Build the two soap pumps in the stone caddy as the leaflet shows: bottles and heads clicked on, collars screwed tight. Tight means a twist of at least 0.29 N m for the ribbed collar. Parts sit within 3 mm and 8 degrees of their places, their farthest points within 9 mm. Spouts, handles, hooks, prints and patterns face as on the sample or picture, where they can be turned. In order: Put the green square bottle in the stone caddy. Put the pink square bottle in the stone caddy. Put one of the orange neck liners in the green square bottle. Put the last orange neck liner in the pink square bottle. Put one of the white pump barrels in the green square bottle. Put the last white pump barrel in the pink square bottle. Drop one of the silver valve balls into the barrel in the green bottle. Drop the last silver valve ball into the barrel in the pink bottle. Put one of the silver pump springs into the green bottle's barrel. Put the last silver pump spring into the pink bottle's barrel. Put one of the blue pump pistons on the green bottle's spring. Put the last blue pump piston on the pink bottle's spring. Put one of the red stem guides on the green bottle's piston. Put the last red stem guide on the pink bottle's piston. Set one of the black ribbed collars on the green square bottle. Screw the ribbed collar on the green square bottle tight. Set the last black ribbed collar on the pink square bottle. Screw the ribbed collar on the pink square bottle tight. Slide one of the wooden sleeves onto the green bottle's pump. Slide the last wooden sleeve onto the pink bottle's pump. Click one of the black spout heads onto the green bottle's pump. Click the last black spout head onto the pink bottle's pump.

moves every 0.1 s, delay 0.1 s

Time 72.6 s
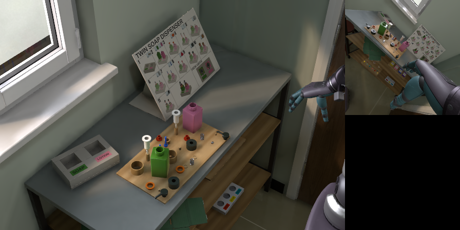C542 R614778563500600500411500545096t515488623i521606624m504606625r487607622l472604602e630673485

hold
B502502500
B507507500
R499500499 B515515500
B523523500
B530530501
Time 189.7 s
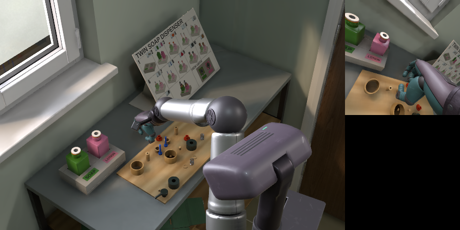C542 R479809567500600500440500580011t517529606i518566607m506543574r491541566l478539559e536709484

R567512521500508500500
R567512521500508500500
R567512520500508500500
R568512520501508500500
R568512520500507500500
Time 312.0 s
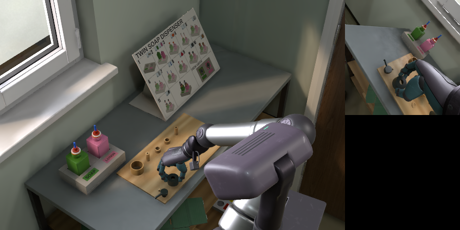C542 R500824535500600500402500517032t515521624i524568625m506568626r490542557l478541551e581723483

R444464507500486500500t502518496i499493498
R439465508500483500500
R437466508500482500500
R437466508500482501500
R437466507500482501500
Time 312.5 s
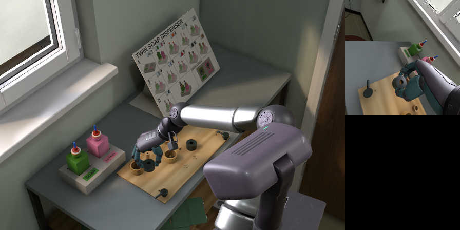C542 R478809538501600500400501497032t516521624i524568625m506568626r490543556l478542551e568722491

R438466507500482501500
R438466507500482500500
R438466508500482500500
R438466508500482500500
R438466508501481500500
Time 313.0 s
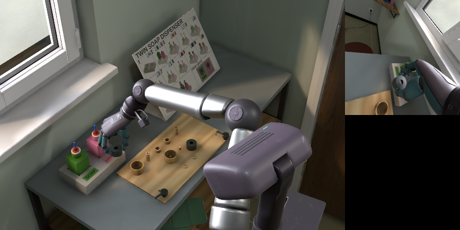C542 R451795542500600500404500471032t516521624i524568625m506568626r490543556l478542551e547728503

R439467508501482501500
R441470507501484501500
R447482506500488501500
R460507504500492500500
R475527503
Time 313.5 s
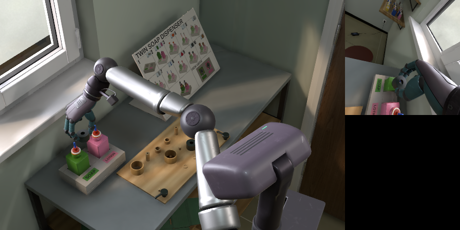C542 R425782545500600500415500448032t516521624i524568625m506568626r490543556l478542551e516739509

R489532501
R497524500
R500513499
hold
hold
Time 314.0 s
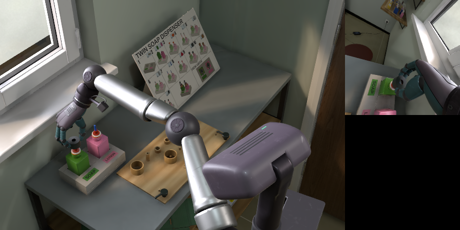C542 R418792546500600500417500445032t516521624i524568625m506568626r490543556l478542551e509746511

hold
hold
hold
hold
R501498499
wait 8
R501504499502500501500e505502503
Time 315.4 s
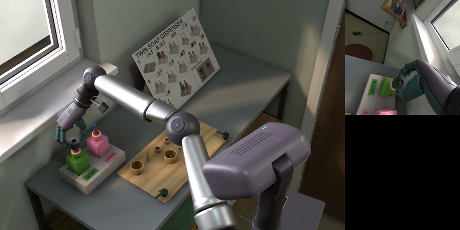C542 R418792546500600500416500445032t516521624i524568625m506568626r490543556l478542551e509746511

R501508499503500502500
R501512499503500502500
R501512499
R500510499
R501507499
